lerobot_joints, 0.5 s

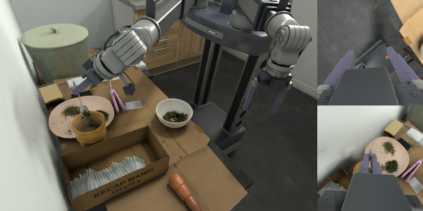R joints -39 210 237 -47 -90 93, 819 227 254, 46 -58 -68, -80 -60 -3, 5. L joints 52 2 22 0 -90 0, 311 506 177, 0 0 -100, 79 -62 0, 80. Torso joints 686. Camera 884 750 608, -42 -63 -65, -85 53 4
{"right_j1.pos": -39.0, "right_j2.pos": 210.2, "right_j3.pos": 237.3, "right_j4.pos": -47.4, "right_j5.pos": -90.2, "right_j6.pos": 92.6, "right_grip.pos": 7, "left_j1.pos": 52.1, "left_j2.pos": 2.3, "left_j3.pos": 21.5, "left_j4.pos": 0.0, "left_j5.pos": -89.9, "left_j6.pos": -0.2, "left_grip.pos": 100, "t1.pos": 685.8}

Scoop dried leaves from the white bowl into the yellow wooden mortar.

{"right_j1.pos": -44.7, "right_j2.pos": 202.9, "right_j3.pos": 229.2, "right_j4.pos": -69.8, "right_j5.pos": -90.4, "right_j6.pos": 89.6, "right_grip.pos": 7, "left_j1.pos": 52.1, "left_j2.pos": 2.2, "left_j3.pos": 21.4, "left_j4.pos": 0.0, "left_j5.pos": -89.9, "left_j6.pos": -0.2, "left_grip.pos": 100, "t1.pos": 685.8}
